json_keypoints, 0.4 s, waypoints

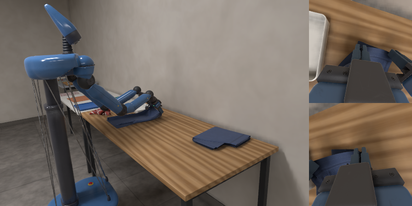R 755 -40 63, 57 10 -82, 1 -99 -11, 9. L 742 96 93, 64 -9 -77, 2 -99 12, 7. Base. Camera -246 -1666 628, 48 84 -24, 86 -51 -5
{"right": {"points": [686.9, -51.4, 160.9, 755.0, -25.3, 64.5, 755.4, -54.0, 61.3]}, "left": {"points": [665.3, 106.7, 184.6, 742.0, 83.3, 94.3, 741.5, 109.6, 91.0]}, "base": [0.0, 0.0, 0.000]}

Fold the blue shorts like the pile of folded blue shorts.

{"right": {"points": [708.9, -53.1, 133.1, 766.7, -26.0, 30.5, 767.0, -53.1, 27.2]}, "left": {"points": [671.9, 106.7, 174.9, 745.4, 80.7, 82.6, 745.0, 108.1, 78.7]}}
